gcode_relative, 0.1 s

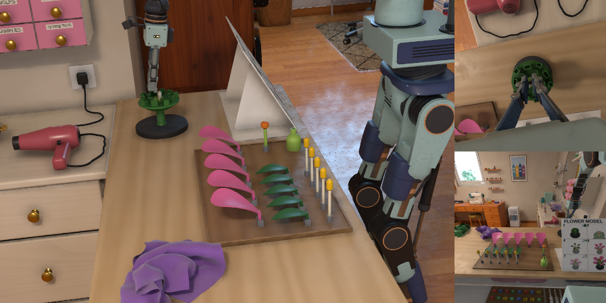R 736 -88 929, 17 1 -99, 9 -100 0, 11. Base. Camera 650 1708 1527, -6 -90 -42, -99 10 -7

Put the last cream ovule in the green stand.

G91 G1 X0.1 Y0.6 Z-2.3 A0.0 B0.0 C0.0 S7.2
